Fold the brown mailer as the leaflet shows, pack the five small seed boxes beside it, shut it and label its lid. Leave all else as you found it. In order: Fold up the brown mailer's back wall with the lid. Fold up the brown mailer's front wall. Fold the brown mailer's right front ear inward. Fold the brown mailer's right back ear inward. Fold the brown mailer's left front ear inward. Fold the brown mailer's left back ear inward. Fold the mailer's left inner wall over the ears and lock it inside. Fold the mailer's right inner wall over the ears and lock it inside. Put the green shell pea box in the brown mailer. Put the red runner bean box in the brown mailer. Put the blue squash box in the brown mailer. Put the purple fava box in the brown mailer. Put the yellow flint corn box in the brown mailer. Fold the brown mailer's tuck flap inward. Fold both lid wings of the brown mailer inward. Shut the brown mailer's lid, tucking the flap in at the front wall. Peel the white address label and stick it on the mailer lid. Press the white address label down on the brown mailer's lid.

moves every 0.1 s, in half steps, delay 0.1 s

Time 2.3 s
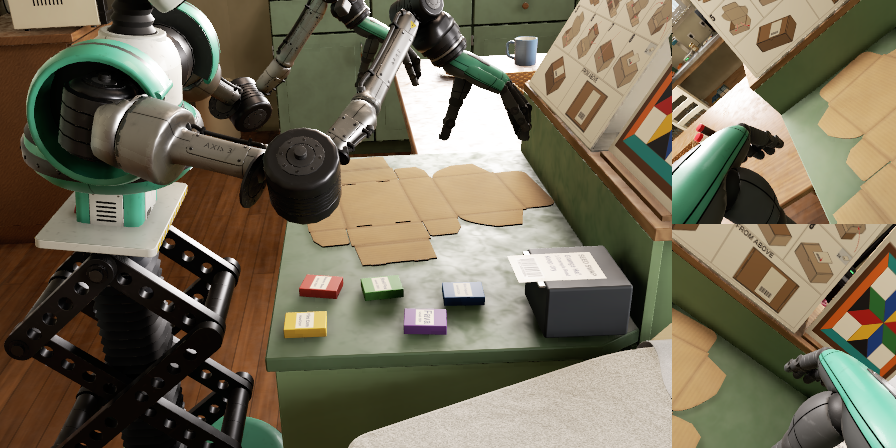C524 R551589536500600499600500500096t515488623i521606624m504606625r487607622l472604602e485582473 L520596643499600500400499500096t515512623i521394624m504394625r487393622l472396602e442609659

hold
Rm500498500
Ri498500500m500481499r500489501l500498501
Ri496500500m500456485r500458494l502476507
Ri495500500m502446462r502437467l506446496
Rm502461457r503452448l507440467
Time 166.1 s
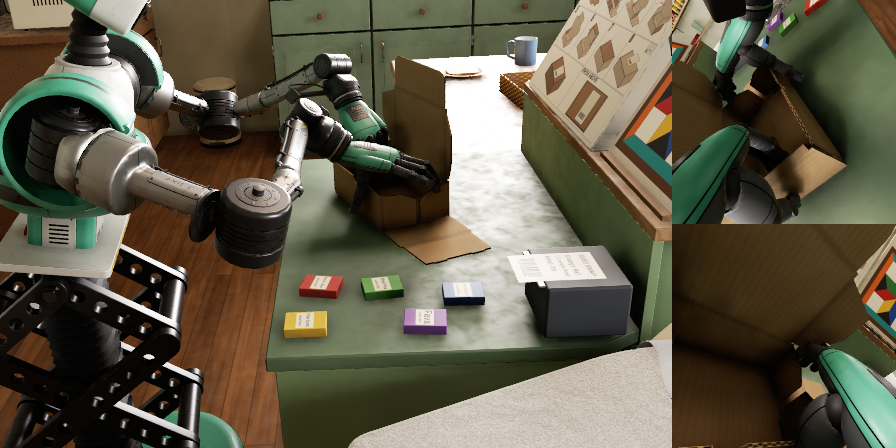C524 R519628561530595499595470494096t515471613i522622614m504623615r487623611l471619591e467600479 L507631604515599506460501592018t515470623i523437625m506437624r490457553l478458551e426615662

L501530504509500509500t501497500
Ri498486506 L502530502509500509500
L501528504509500509500
L501528504509498509500t500497500r499500504
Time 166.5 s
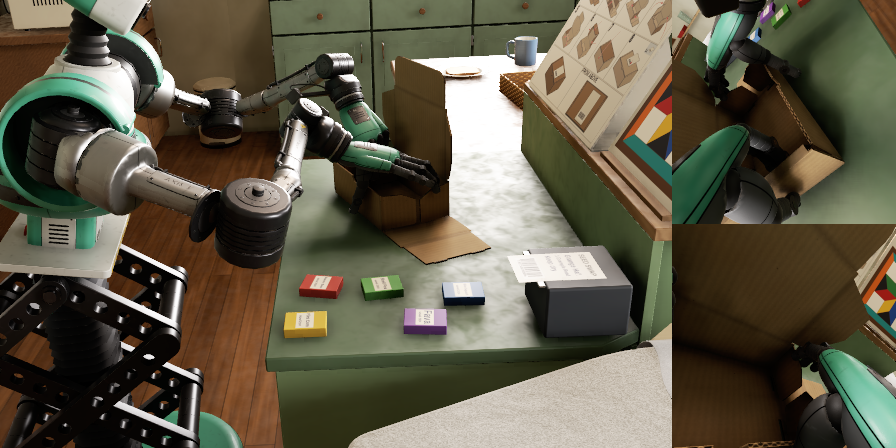C524 R519628561530595499595470494096t515471613i521623613m504623615r487623611l471619591e467600479 L507632604512599512460493592017t515470624i523437625m506437624r490457552l478458551e429614661

hold
Lt500497499
Rm500500499 Lr500499505
Li500501500
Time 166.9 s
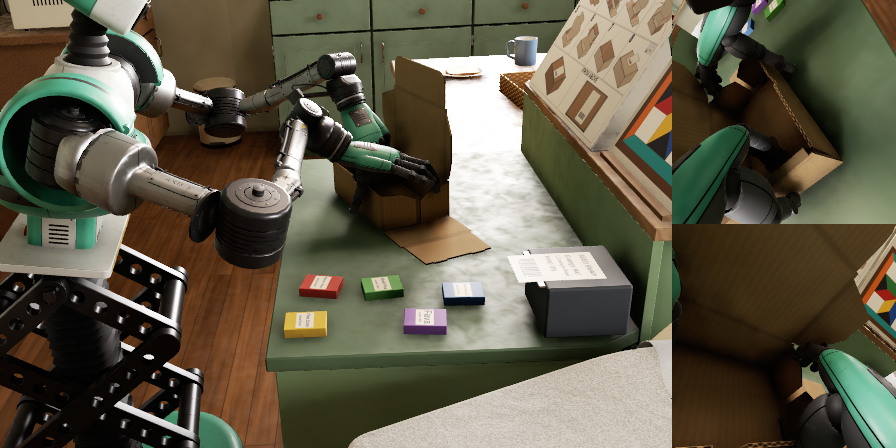C524 R519628561530595499595470494096t515471613i521622613m504623615r487623611l471619591e467600479 L507633604510598517460488591017t515470624i523437625m506437624r490457552l478458551e430613660

Lt501496499
Lt500501501i501497501m500501502r500502515l501503508
Rm500500501 L501524504m500502502r500502514
L501524504i500499500m500498501r500502512
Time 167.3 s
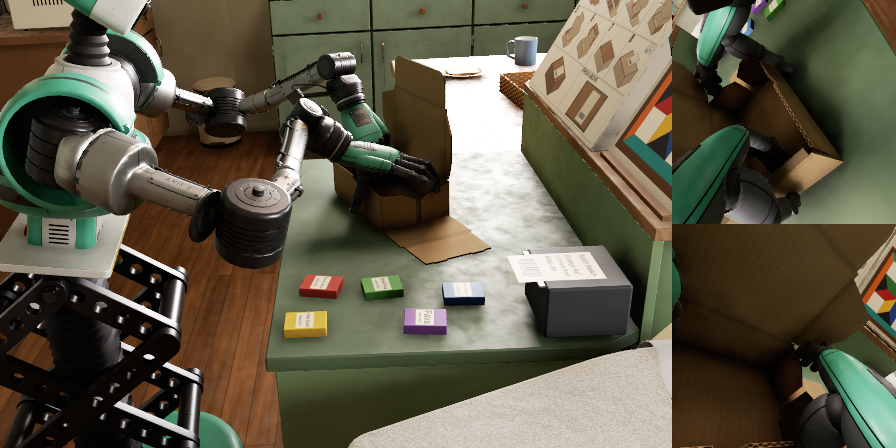C524 R519628561530595499595470494096t515471613i521622613m504623614r487623611l471619591e467600479 L507632604510598517460488591018t515470624i523436625m506437624r490458554l478460553e430613660

L501524506t501486496i499507498m500503498r500501508
Rm501499501 L501522508t503470489i498514496m499511495r500501504l501499498
Lt506458479i498519493m499517491r500500498
L504508502t506461480r500499498l501499497
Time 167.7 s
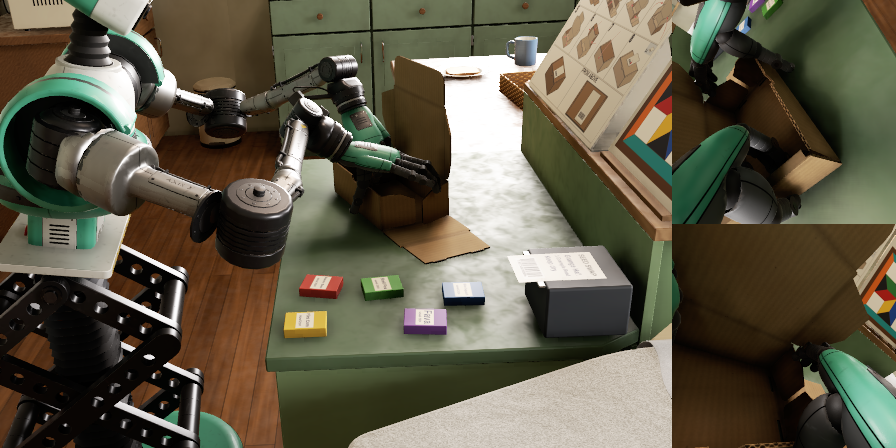C524 R519628561530595499595470494096t515471613i520622614m503624615r487623611l471619591e467600479 L507634604508598518460487591013t514470624i523442623m506442623r490458563l478461559e430614660

Lt506460480m500507497r500499498
Lm500505498r500499498l501500498
Rm502498500 Ll500500498
Rt500501500 Li498507497m499506497r500500498
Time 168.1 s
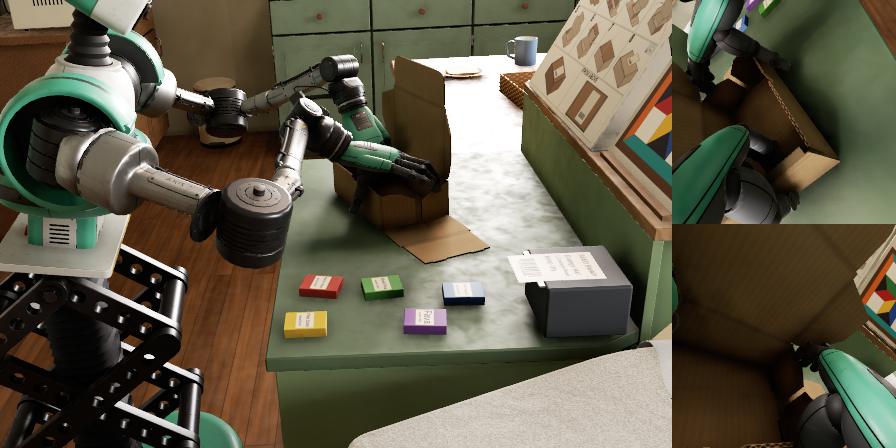C524 R519628561530595499595470494096t515471613i521622614m503623615r487623611l471619591e467600479 L507634604507598519461485591003t515467624i523449621m506449620r490455562l479459557e431613659

Ll500500498
hold
Rt500500501 Ll500500498
Rt500499500 L504506499494498497500l500500498
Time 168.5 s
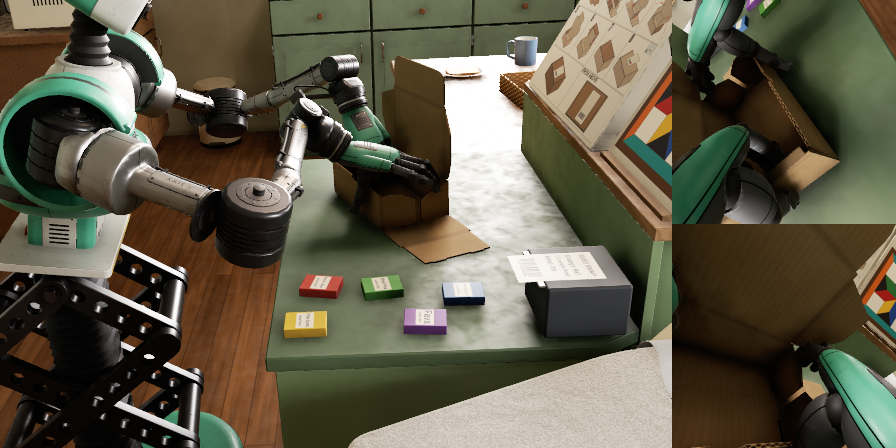C524 R519628561530595499595470494096t515471612i521622614m504623614r487623611l471619591e467600479 L506634604507598519461485591003t515467623i522449621m505449620r490454561l478458556e431613659

L504506501492498497500
Ri499488505 L504506501487498494500l500500498
Rt500501500m501499501 L502506502481498491500
L501504504479498491500l500500498
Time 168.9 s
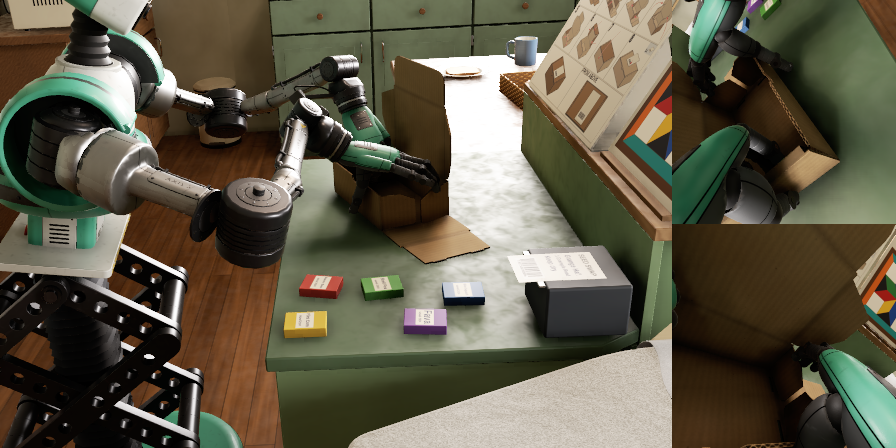C524 R519628561530595499595470494096t515470612i521621614m504623615r487623611l471619591e467600479 L506634604508598517462488591003t515468624i522449621m505449620r489454561l478457555e430614660

L501504504477496491500m500505498
L501504504475496491500m500504498r500501498l500501499
L501504506477496491500i500505498r500501499
Li500504498l500501499
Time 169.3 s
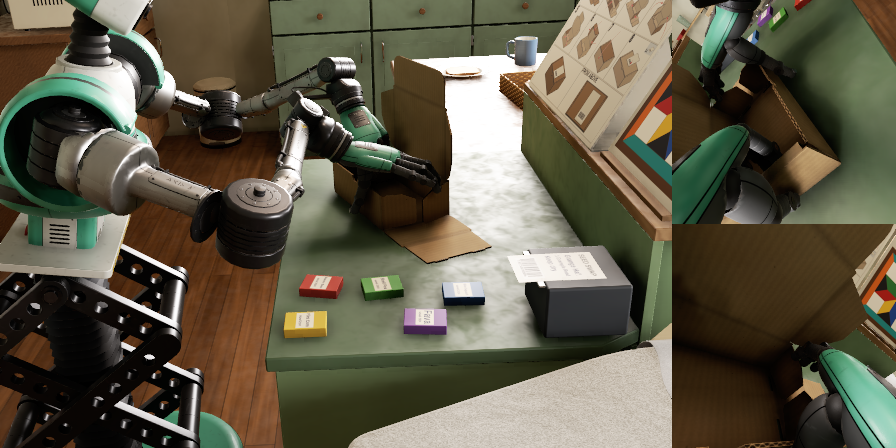C524 R519628561530595499595470494096t515471612i522622614m505624615r487623611l471619591e467600479 L506634604511599508463497593004t514470624i521451621m505451620r489453562l478455556e427615661

hold
Rm500498500 Lt505459479
Ri497488505
hold
Rm499497501
L503506504488492496500
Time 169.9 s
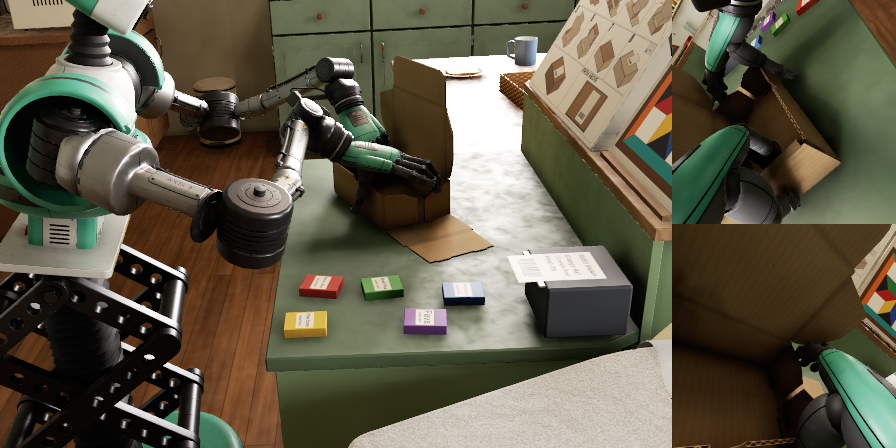C524 R519628561530595499595470494096t515471613i522622613m504623614r487623611l471619591e467600479 L506634604513599506463499593004t515470624i522450621m505451620r489452563l477455556e426616662

L503508504494492499500
L506508503498494502500
L506508501500494502500
Rm501498501 L506508501502494502500t505460479
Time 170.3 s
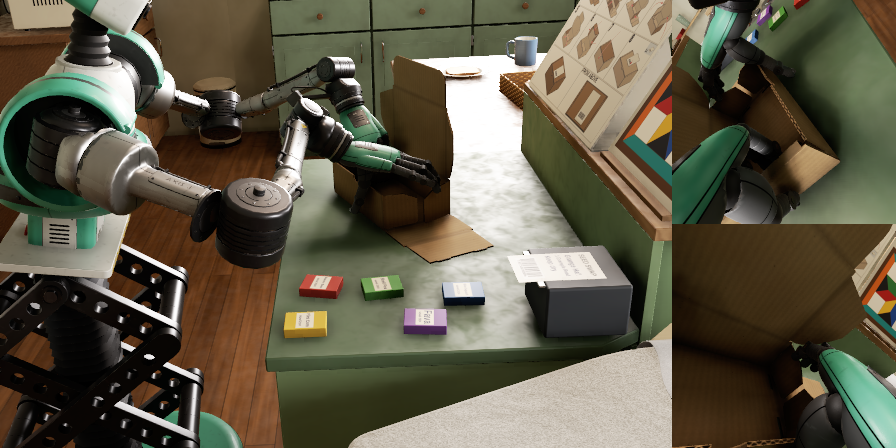C524 R519628561530595499595470494096t515471613i521622613m503623614r487623611l471619591e467600479 L506634604511599510462494592003t515468624i522449621m505450620r489452562l477455556e427615661

Ri497488506 L506508499505496505500
L506508499505498505500t505461480i498507497
L506508497507498505500m500506497
L507510495509498505500r500501498l501501499
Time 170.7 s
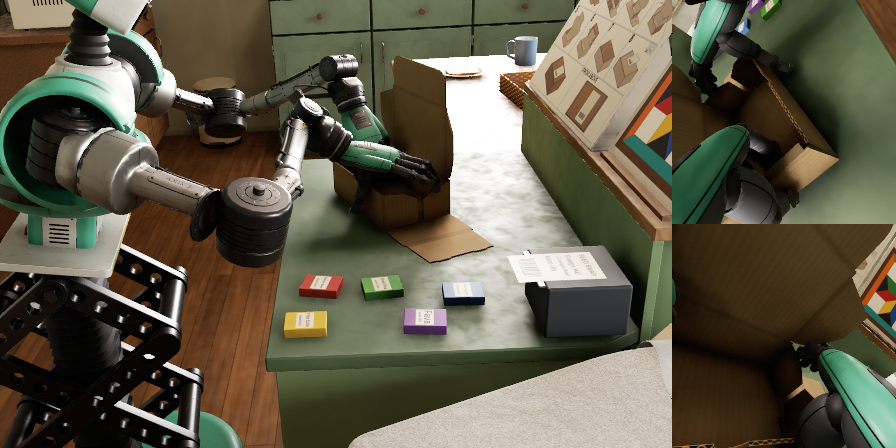C524 R519628561530595499595470494096t515471613i521622614m503623614r487623611l471619591e467600479 L506634605507598518461486591003t515466623i522448622m505448620r489454562l478456555e430613660

L507510495511498506500t504463481i499509496
Rm501498501 L507510495509498505500l501501499
L507510495506500503500
Ri499488505m502498502 L504508497r500501498l500500498
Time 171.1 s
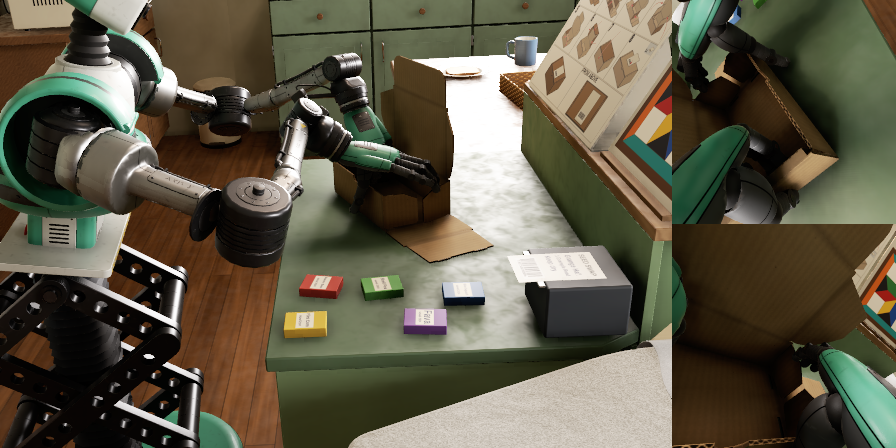C524 R519628561530595499595470494096t515471613i520622614m503623615r487623611l471619591e467600479 L506634605504597525461478589003t515466623i522448622m506448620r489455560l478457554e433612658

L504508497
Ri500489504
hold
Ri500490504m501498500 Li499508497m499508496r500501498l500501499
R502512498
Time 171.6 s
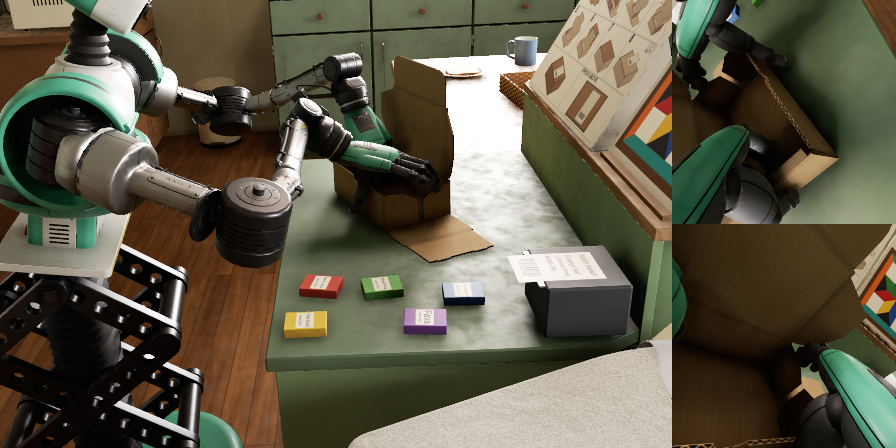C524 R519628561530595499595470494096t515471613i521621614m504623616r487623611l471619591e467600479 L506634605504597526461478589003t515467623i522448621m506448620r489455559l478457552e434612657

R502502498
R504494497499498508500i499491504
R511492493499490506500i499492504
R515498490499482504500i500495503m499501500
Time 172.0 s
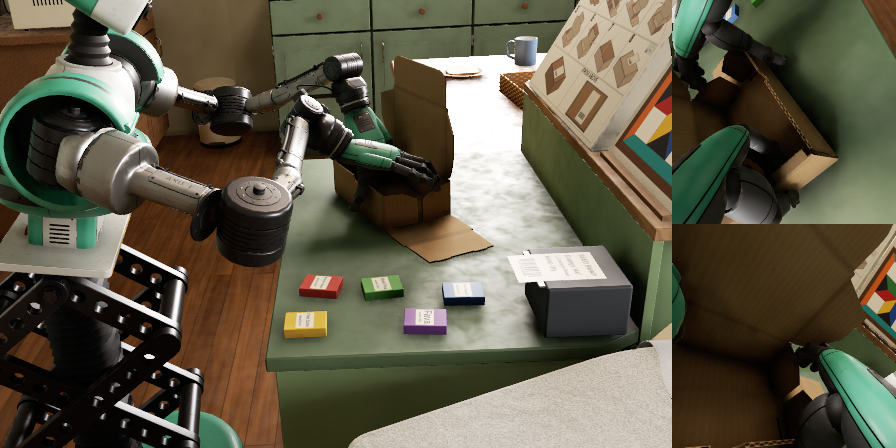C524 R519627561529596498596471495096t515471613i521618615m505621615r487623611l471619591e467599479 L507634604504597526461477589003t515467623i522448621m505448620r489455558l478458551e434612657

R518506488500480502500i500498501m499502499
R515514490502484502500i501502499
R509516495502492502500i501507496
R502518498t500499500i501508496
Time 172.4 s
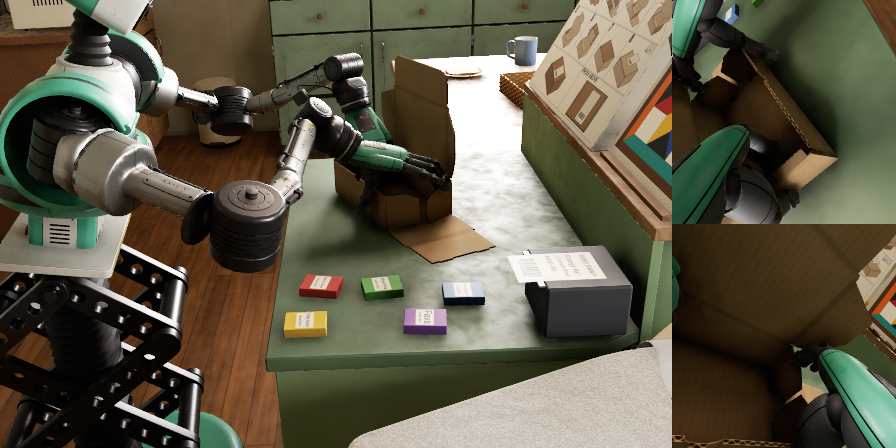C524 R522627559528596502596472507096t515471613i520614617m504623615r487623611l471619591e465599473 L507634604504597526461477589003t515467623i522448622m505448620r489455558l478458551e434612657

Ri500507497
R502510500i500506497
Rt501501500i499505498
Rm501497501
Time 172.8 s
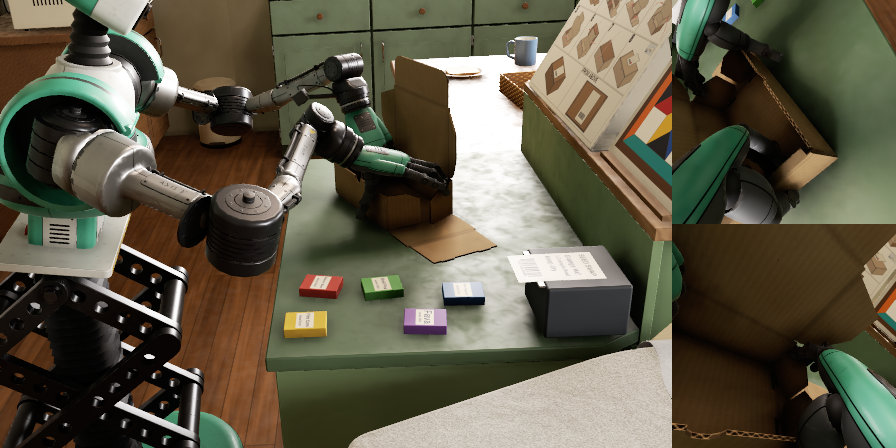C524 R522629559527596503596473508096t515470613i522621614m503625614r487623611l471619591e465599473 L507634604504597526461477589003t515467623i522448622m505448620r489455558l478458551e434612657

Ri498504498m501497502
Rm501496502 L500506500496500499500t503464483i499507497m500507497
R504506501t501500500i497503497 L500504500490500497500t502466484m500506497
R502508500t501499500m502496502 L500502502487500494500t501483495i499503499m500503499e480504516
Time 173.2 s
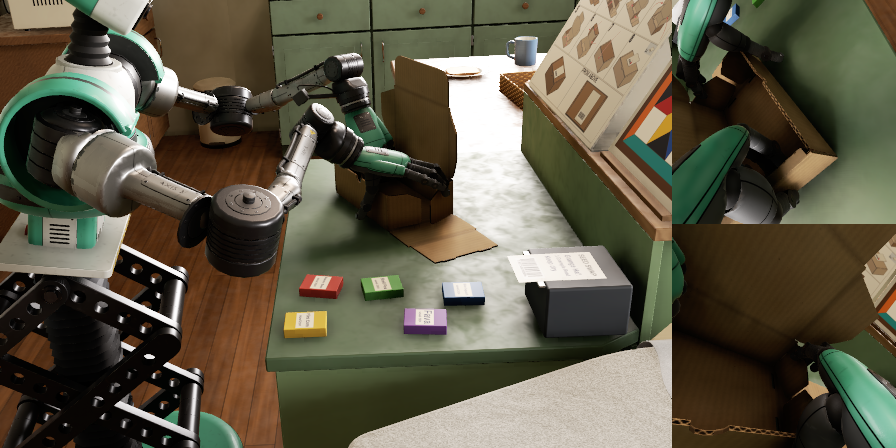C524 R522629559527596503596473508096t515471612i523622614m503625614r487623611l471619591e465599473 L507634604504597525461478590003t515467623i522448622m505448620r489455558l478458551e434612657

R502510498t501498499m502495502 L498500502485500494500t500499500i499500500m500499500r500501500
R502510498t500498499i496502498 L498498502485498494500t500500499i500499500m500498500r500501500
Rt500498499 L498498504485498492500t500498499m500499500
Ri495502499m502494503 L498496504485498492500t500497499i501499500m500499500
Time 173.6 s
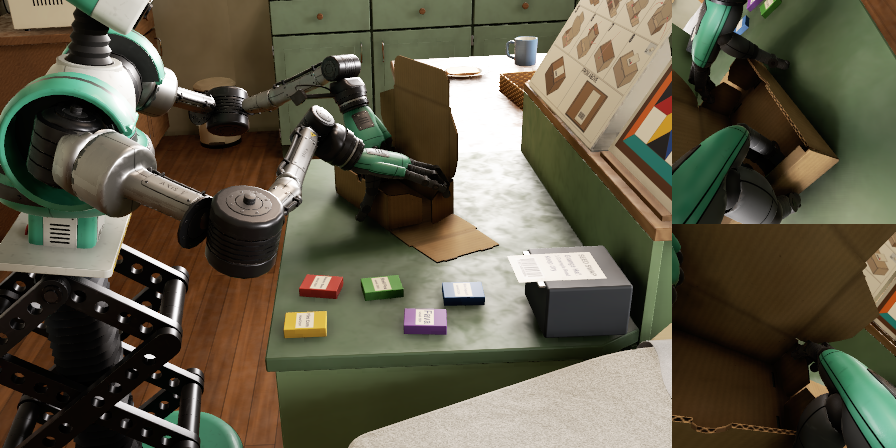C524 R522630559528596503596472508096t515469612i523623613m503625614r487623611l471619591e464600472 L507634604507598518461486591008t515471624i522448622m505448620r489455558l478458551e431612659

Rt500499499i494502499 L498494504485498494500t500498499i500498500m500497500
L498492502487500494500t500503499i501489502m500490502r500501500l500501502
Ri493502499m503493503 L500488500489500495500t501499499i501487503m501491503r501504503
Rt499500500 L500486498489498495500t501501499i501485502m501489503r501504504l501503504
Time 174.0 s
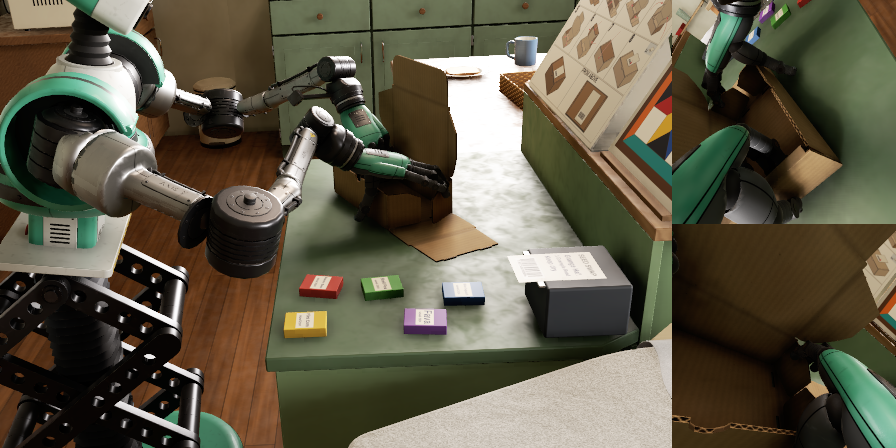C524 R522630560528596503596472509096t515467610i523622613m503625614r487623611l471619591e464600473 L507633603510599510460495592017t515475624i523443622m505443621r489454559l478458552e428614661

Ri492503498 L502482496491500495500t500499500i500494502m501494503r501505506
Ri492503498m503493502 L502480496485502494500t500502500i500494501m501492502r500504505l501500502
Rt500501501i492503498 L502478500477502491500t500501500i500500501m501496501r500503504l501500502
R501504496500502502500t500503502 L499482506469504488500i500499500m500496500r500501502l500500502
